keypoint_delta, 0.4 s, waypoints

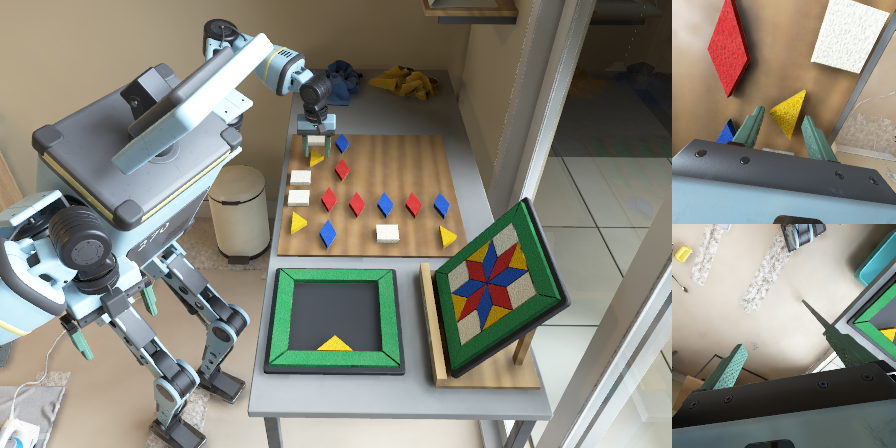R -358 737 561, 0 100 0, 67 0 74, 110. L -56 949 1388, 0 100 0, -100 0 1, 53. Base. Camera 988, 0 67 74, 100 0 0

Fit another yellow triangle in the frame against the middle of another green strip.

L500507500 B500500500
